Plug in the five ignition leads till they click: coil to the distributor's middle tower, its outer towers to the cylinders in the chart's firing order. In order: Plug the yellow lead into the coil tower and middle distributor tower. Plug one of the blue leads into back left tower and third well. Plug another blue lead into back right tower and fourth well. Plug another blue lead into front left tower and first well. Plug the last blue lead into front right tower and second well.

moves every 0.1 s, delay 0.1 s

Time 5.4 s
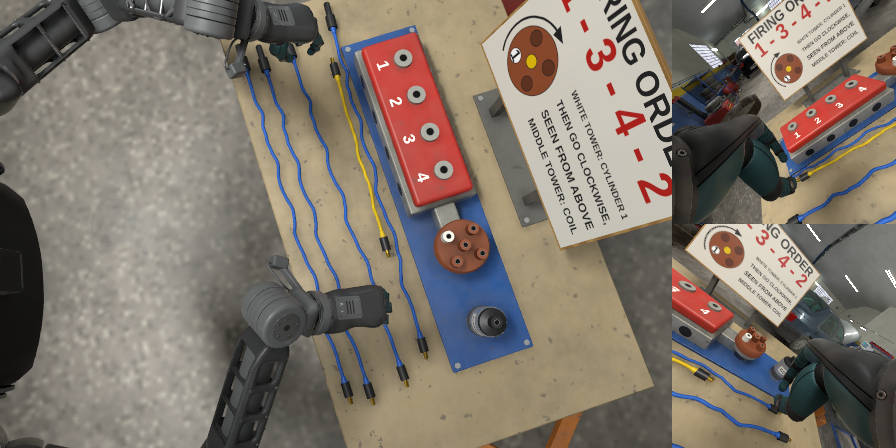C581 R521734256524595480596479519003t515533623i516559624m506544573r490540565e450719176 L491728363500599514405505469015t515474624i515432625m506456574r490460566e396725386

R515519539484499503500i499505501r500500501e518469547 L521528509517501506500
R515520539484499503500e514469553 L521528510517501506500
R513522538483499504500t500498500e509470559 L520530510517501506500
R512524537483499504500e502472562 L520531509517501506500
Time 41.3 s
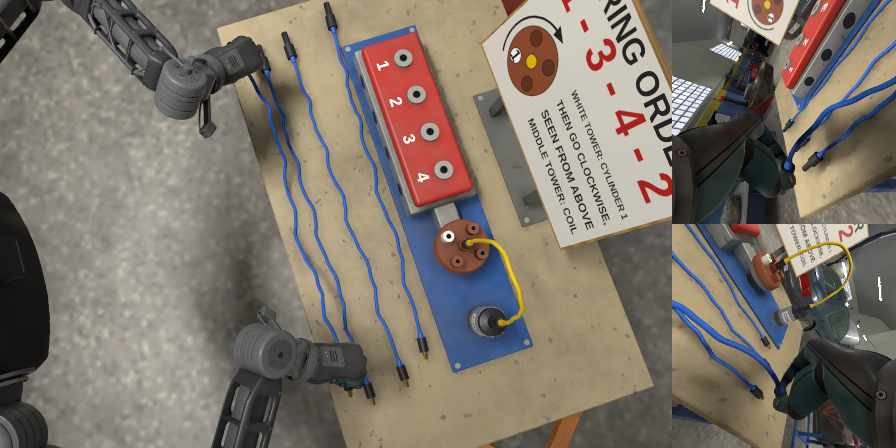C581 R509742221510589455598500521004t515533624i517560625m507544563r490543556e449696150 L459742366483589542413506451007t516468624i515438625m507455563r490458556e378709394

R503468520517505506500 L516468481485492493500
R503472522518505506500 L517473479485492493500
R503476524518505506500 L518476476485492492500
R503478525518505506500 L519479475485492491500e518499490
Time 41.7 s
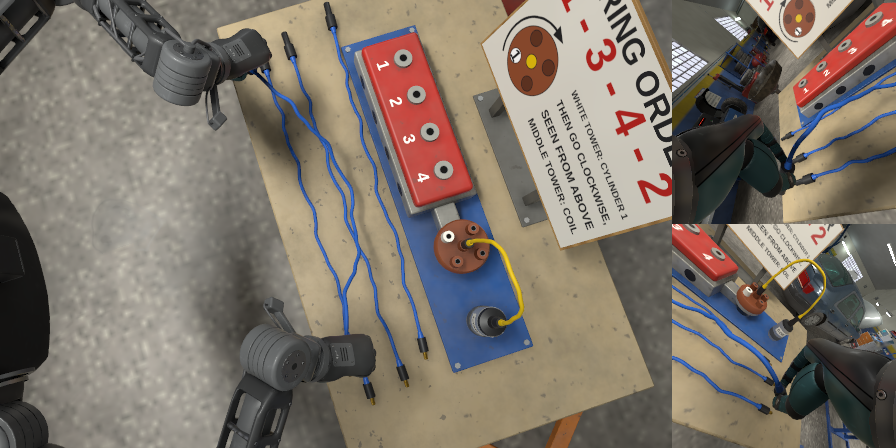C581 R509729232498598482599505514004t516534624i517560625m507545563r490544556e451693153 L467729354491598517421503439007t516468624i515438625m507455563r490458556e386708390

R503480525518505505500 L519480475485492491500e518498489
R503483525517505505500 L520482475486492492500e518498489
R503486525517505505500 L520484474486493492500e517497489
R503490527518505505500 L520488473485493491500e514494491
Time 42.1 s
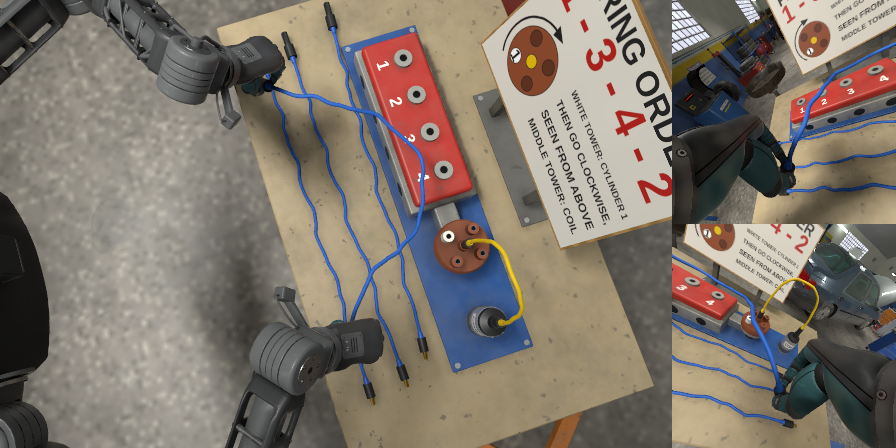C581 R510722244490599508599510508004t517534624i517560625m507545563r490544556e454693156 L476722343503600495428498430007t516468624i515438625m507455563r490458556e393707385

R503493528518505505500 L520492473485492491500e513499490
R503497527518505506500 L520496473485492492500e514505488
R503497527518504505500t501526489i504474488 L521497471485492492500e514507487
R503499527518504505500 L521498471485492491500
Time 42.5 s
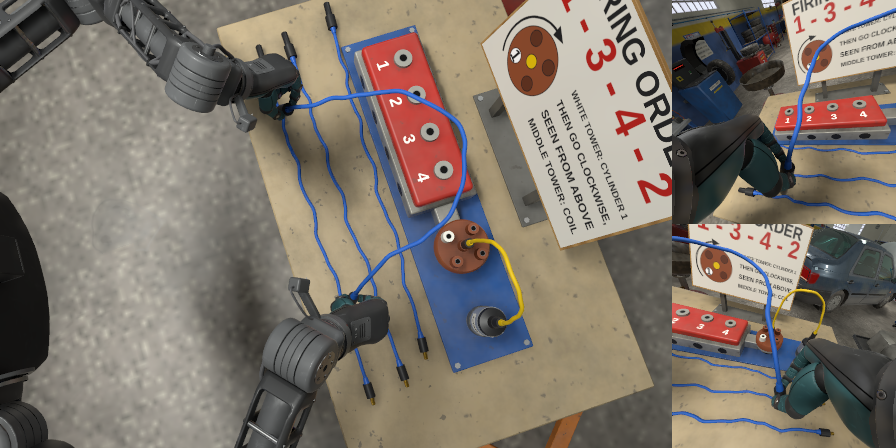C581 R511720257483592534598516505004t518534624i516560625m507545563r490544556e455695159 L486720330516595475436491423007t516468624i515438625m507455563r490458556e399708381

R504499528517505505500 L521498472485493491500
R509500526514504504500e506504510 L523500475486493492500
R514499522511503503500 L525499479488494493500
R518499516507502502500 L524499488492496495500
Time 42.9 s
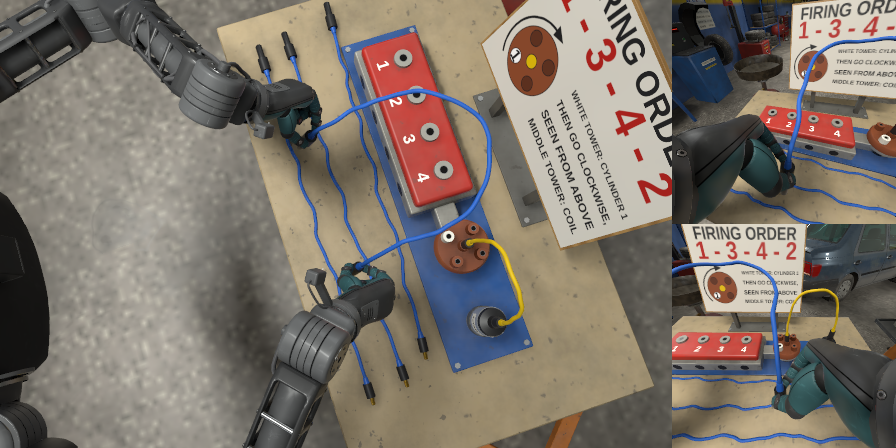C581 R515719268479583552597522504004t518534624i516560625m507545562r490544556e458697163 L496719319529587459442482420007t516468624i515438625m507455563r490458556e405712374

R520500510 L522499497496497497500
R521500508 L522499504
R522500507 L522500506
R522501507501500499500t500525489 L521500507t501474490i505527488r500499500
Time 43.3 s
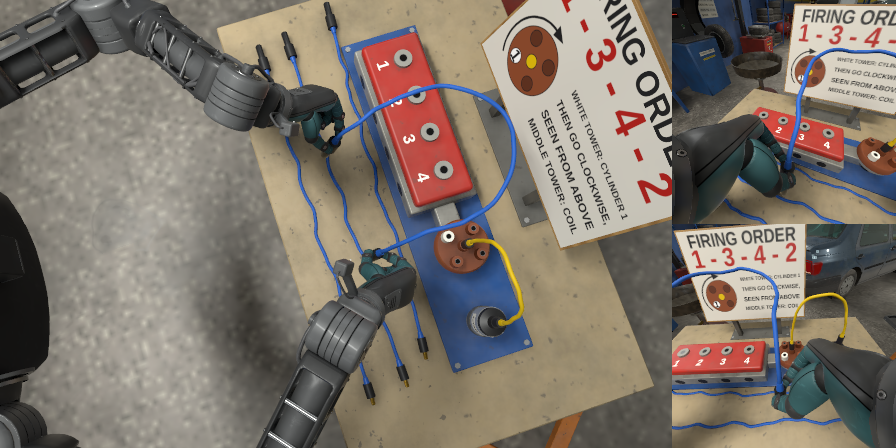C581 R523719271479582553597522504004t518534624i516560625m507545562r490544556e461697169 L504719321531585458444481420007t516468624i515438625m507455563r490458556e408712370

R521503508501500498500 L521501507500500499500
R525506509501500497500 L521502507
R531509511501501496500 L523503507500500498500
R538513513502501493500 L532507510501500495500e507495492
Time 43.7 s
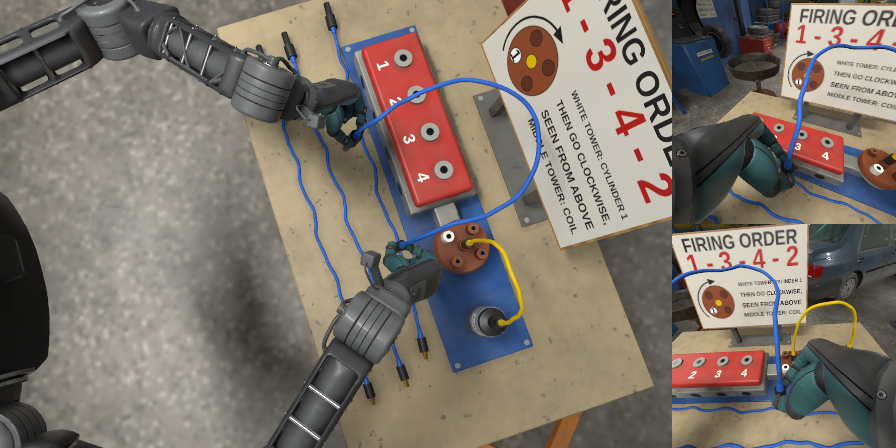C581 R536722276483582554598518504004t517534624i516560625m507545562r490544556e464698177 L515720324533585458443482420006t514468624i516438625m507455563r490457556e411711367

R543516516503500491500 L542511513502500493500
R546517516503500491500t499525490 L547514516503500493500t504474490
R547516516503501490500 L548516515503500492500
R545515514503501490500 L545518514503500491500
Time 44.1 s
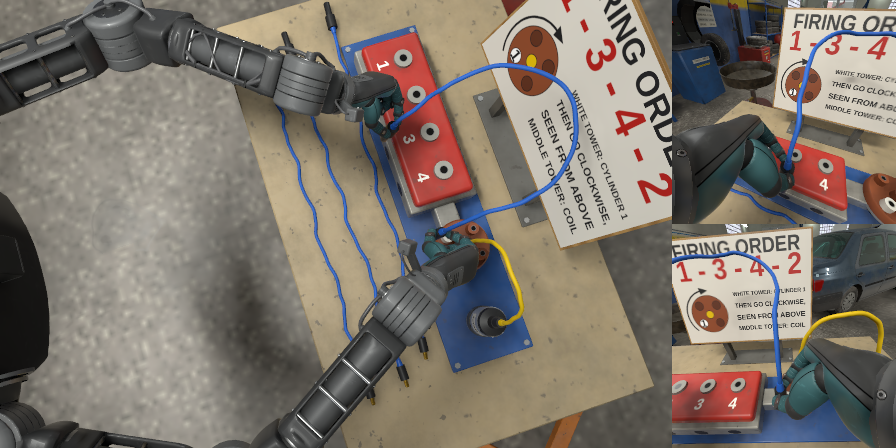C581 R553728282492582557600507504004t516534624i516560625m507545562r490544556e467702191 L533725330540583461442490419006t514468624i517438625m507455563r490457556e416709359

R540516512503500491500 L540519513503500490500
R531515508502500493500t502527489i505472488 L530518510502499491500
R522515504501501495500 L521516507502499492500
R513512501 L513512504502500494500
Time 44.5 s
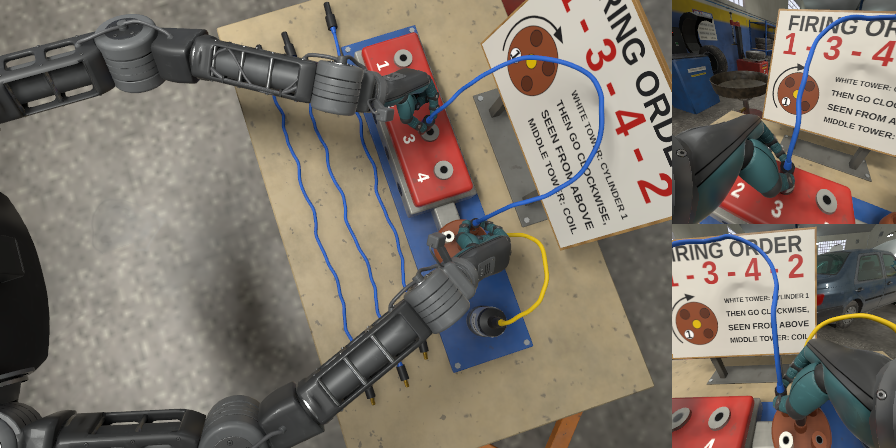C581 R567735286500580560600497504004t515534624i516560626m507545561r490544556e467704204 L547734335550579464441500419006t514468624i517438625m507455563r490457556e420711352

R507510500 L508509502501500495500t505474490
R504506500 L505504501
Rt503528489i505471487
hold
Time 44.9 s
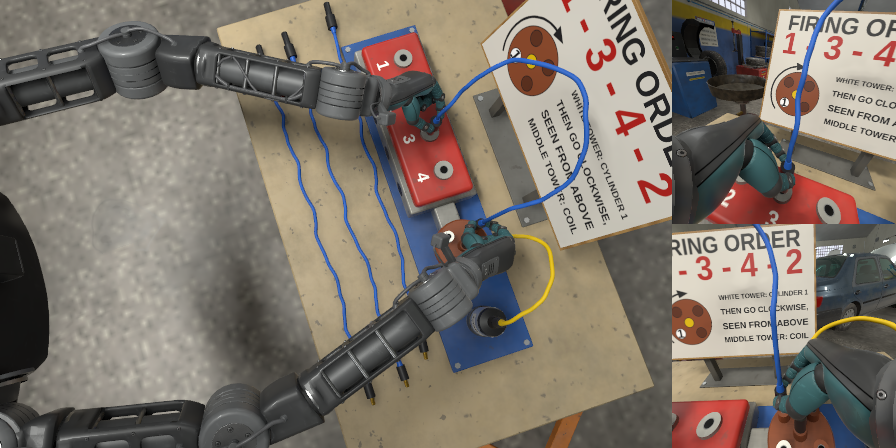C581 R569737286501580560600496504004t515534624i515560626m507544560r490544556e467705206 L548735335552577464441503419007t515468624i517438625m507455563r490457556e420712351

hold
hold
hold
hold
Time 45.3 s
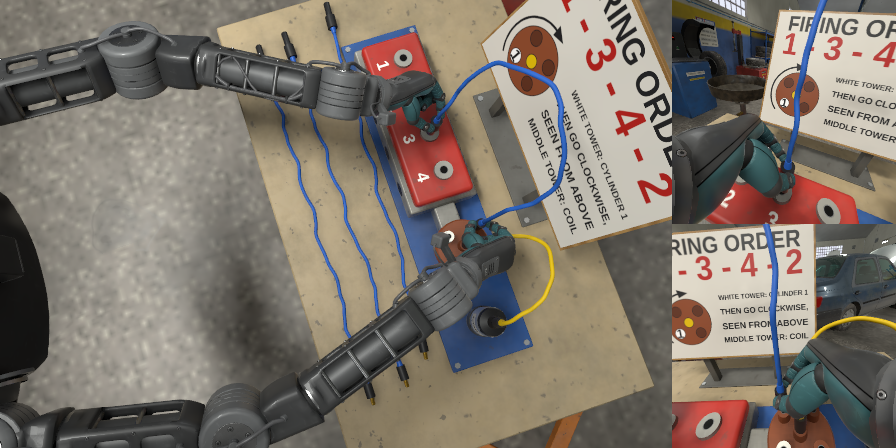C581 R569737286501580560600496504004t515534624i515560626m507544560r490544556e467705206 L548735335552577464441503419007t515468624i517438625m507455563r490457556e420712351

hold
L501499501
hold
L501499500
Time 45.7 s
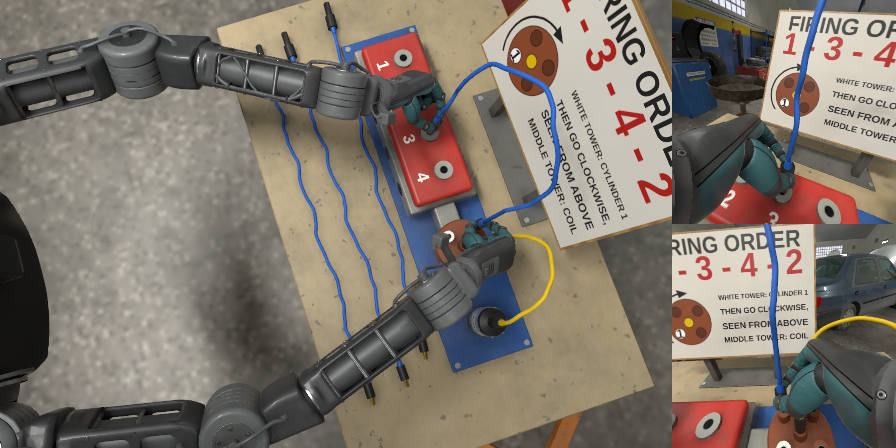C581 R569737286501580560600496504004t515534624i515560626m507544560r490544556e467705206 L549735335552577464441503419007t515468624i517438625m507455563r490457556e420712351

hold
hold
hold
hold
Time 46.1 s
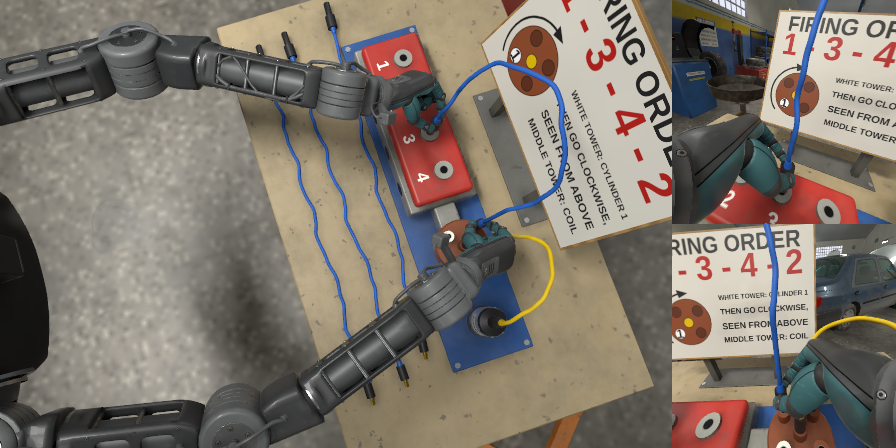C581 R569737286501580560600496504004t515534624i515560626m507544560r490544556e467705206 L549735335552577464441503419007t515468624i517438625m507455563r490457556e420712351

Lt505474490
hold
hold
hold
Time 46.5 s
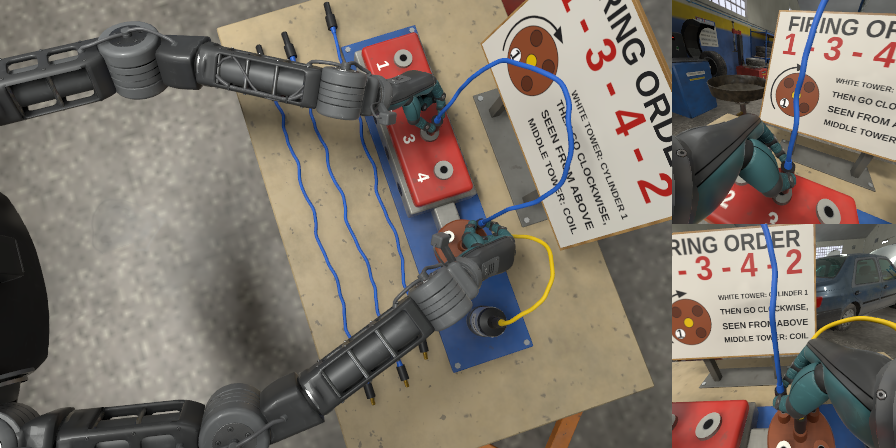C581 R569737286501580560600496504004t515534624i515560626m507544560r490544556e467705206 L549735335552577464441503419007t517469624i517438625m507455563r490457556e420712351

hold
hold
hold
hold
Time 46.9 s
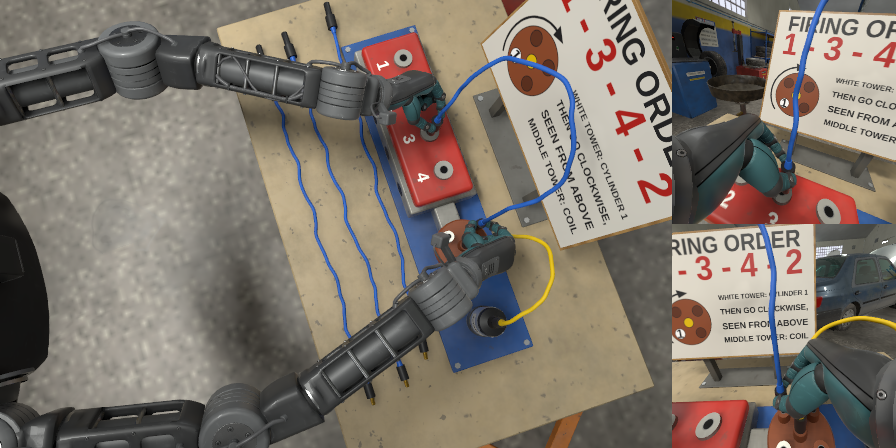C581 R569737286501580560600496504004t515534624i515560626m507544560r490544556e467705206 L549735335552577464441503419007t517469624i517438625m507455563r490457556e420712351

hold
hold
hold
hold
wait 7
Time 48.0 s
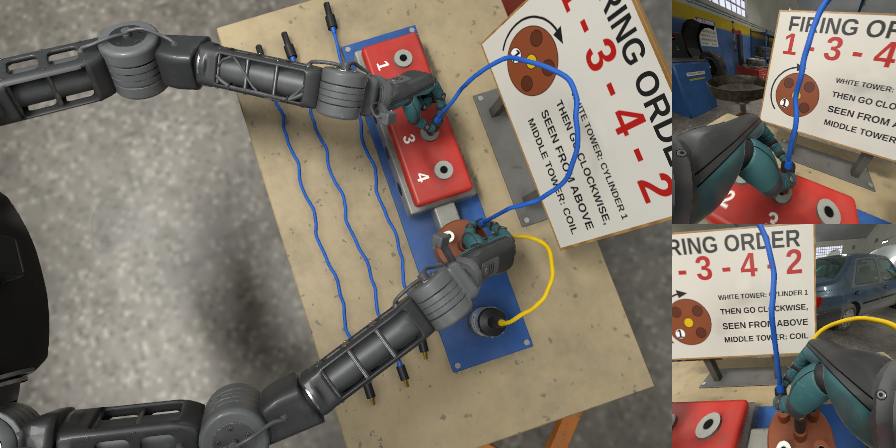C581 R569737286501580560600496504004t515534624i515560626m507544560r490544556e467705206 L549735335552577464441503419007t517469624i517438625m507455563r490457556e420712351

hold
hold
hold
hold
